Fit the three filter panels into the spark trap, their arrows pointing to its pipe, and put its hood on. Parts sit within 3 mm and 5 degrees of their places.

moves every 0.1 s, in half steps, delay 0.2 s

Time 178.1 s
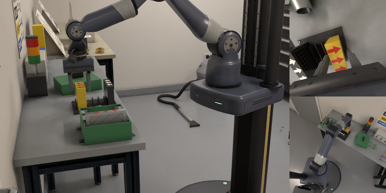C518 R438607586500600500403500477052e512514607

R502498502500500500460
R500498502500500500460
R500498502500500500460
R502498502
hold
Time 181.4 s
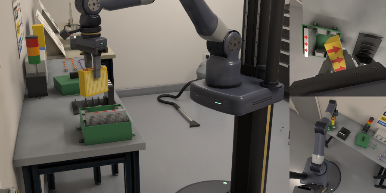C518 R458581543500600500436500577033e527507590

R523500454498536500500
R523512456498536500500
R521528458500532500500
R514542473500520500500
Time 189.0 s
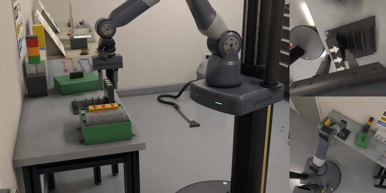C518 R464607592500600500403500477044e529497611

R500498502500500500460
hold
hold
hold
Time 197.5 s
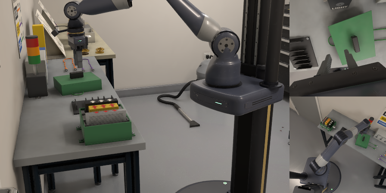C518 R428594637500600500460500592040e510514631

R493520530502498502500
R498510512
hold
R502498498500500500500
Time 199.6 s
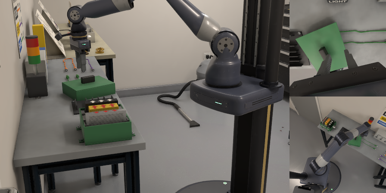C518 R433599638500600500450500587040e512511632

R511544490
R502546498
R502536500
R502520500
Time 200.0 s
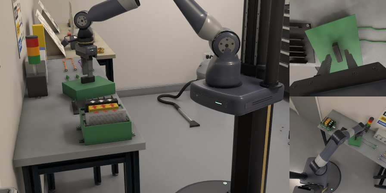C518 R439605630500600500446500584040e514508628

hold
hold
R502498500500500500460
hold
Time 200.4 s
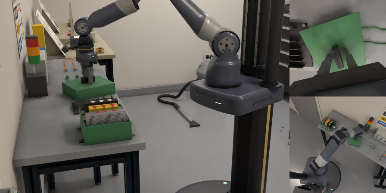C518 R439610630500600499446500584040e513510628

hold
hold
hold
hold
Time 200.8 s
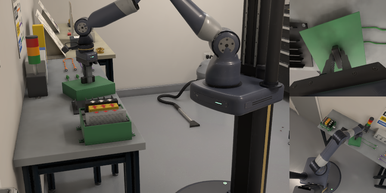C518 R439610630500600500446500584018e513510628

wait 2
R502472500
R502442500
R503412491500498502500
R507400481500494500500
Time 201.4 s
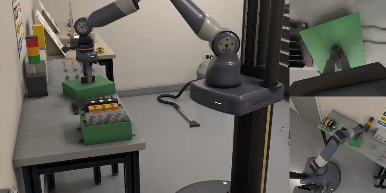C518 R439609630501600500446501584018e513510628

R513406455500484500500
R519420432500476500500
R524448413500470500500
R526472400500466500500
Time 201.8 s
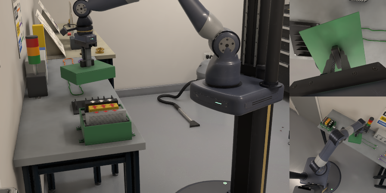C518 R440589625500600500441501580018e520503626

R527488396500464500500
R529494394500464500500
R527496396498464500500
R527496396498464500500
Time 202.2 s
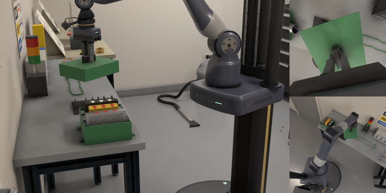C518 R445582604500600500422500563018e525499617

R529496394500464500500
R529496394500464500500
R527498396498466500500
R527496396498464500500
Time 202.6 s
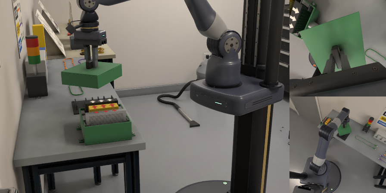C518 R452582580500600500408500539018e528499608

R527496396500464500500
R529498396500464500500
R528498398498464500500
R528502398498466500500
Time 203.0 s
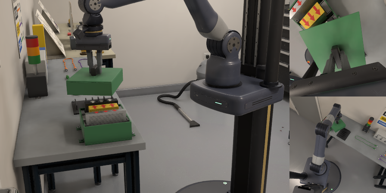C518 R458582557500600500401500512018e529502597

R527518404500468500500
R524532415500470500500
R513540447498482500500
R505540481498492500500
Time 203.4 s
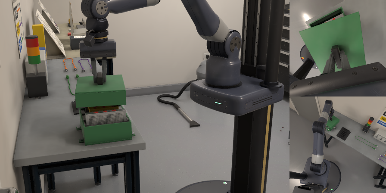C518 R464585534500600500401501486018e529508586

R502526500
hold
hold
hold
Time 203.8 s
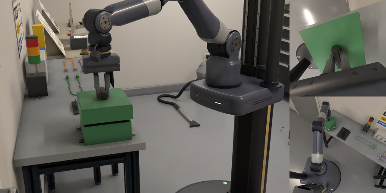C518 R466593527500600500403500476018e527513581

hold
hold
R499496504
hold
R501496504
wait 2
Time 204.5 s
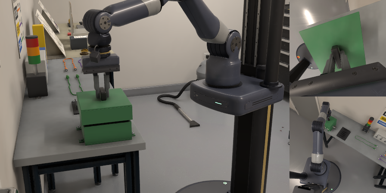C518 R465593527500600500403500477018e527513581

R502502502
R502508502
R502510502
R500510502
R501510504
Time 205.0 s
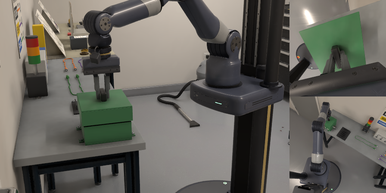C518 R466594527500600500403500477018e527513581

R501508504
R500502502
hold
hold
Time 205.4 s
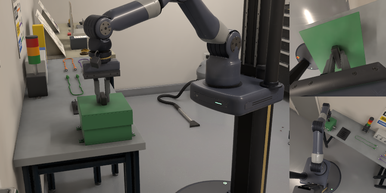C518 R466597527501600500403500477018e527513580

R502502502500500500514
hold
hold
R500500502
R500498502
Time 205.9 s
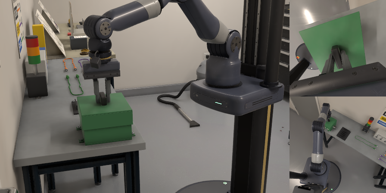C518 R466598527501600500403501477026e527514580

hold
R500488502
R500468502
R502448502
R503434504
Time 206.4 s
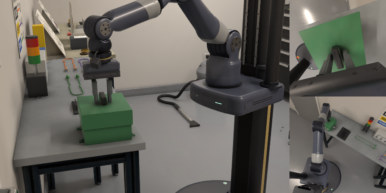C518 R466597527501600500403501477032e527514580

R500436502
R500448502
R502466502
hold
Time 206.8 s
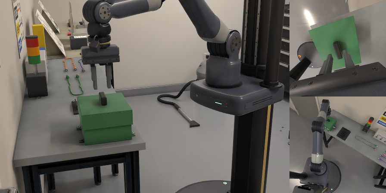C518 R466584527500600500403500477032e529511582

hold
hold
R501498504
hold
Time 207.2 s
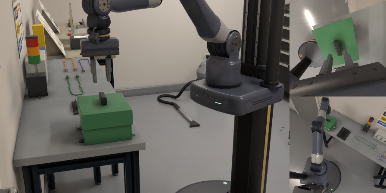C518 R466580527501600500403501477032e529510582

hold
hold
hold
hold
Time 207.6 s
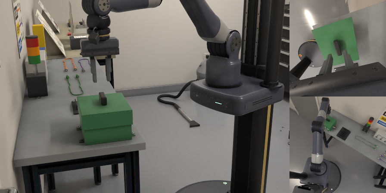C518 R466580527501600500403501477032e529510582

hold
hold
hold
hold
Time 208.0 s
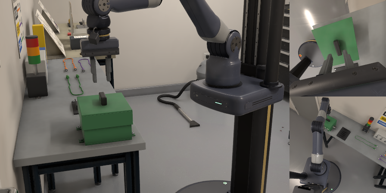C518 R466580527501600500403501477032e529510582

hold
hold
hold
hold
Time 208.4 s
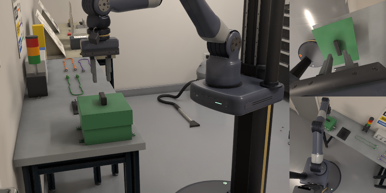C518 R466580527501600500403501477032e529510582

done
